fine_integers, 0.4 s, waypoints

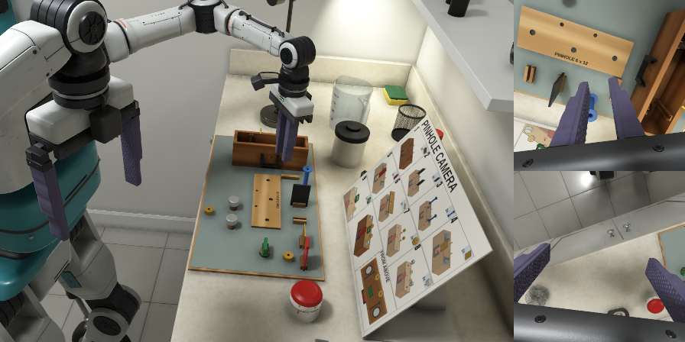R 312 -195 332, 0 0 -100, 29 96 0, 128. L 506 314 123, 0 0 -100, -60 80 0, 26. Base. Camera 612 -649 789, -14 79 -60, 97 23 8
31240,-19507,33203,-4619,-31057,-17,12800,50561,31389,12273,10009,-29767,4,2570,0,0,0

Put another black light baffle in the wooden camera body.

31229,-19490,33182,-4621,-31048,-28,12800,55411,27023,11662,3294,-31284,45,2570,-14,2,-1
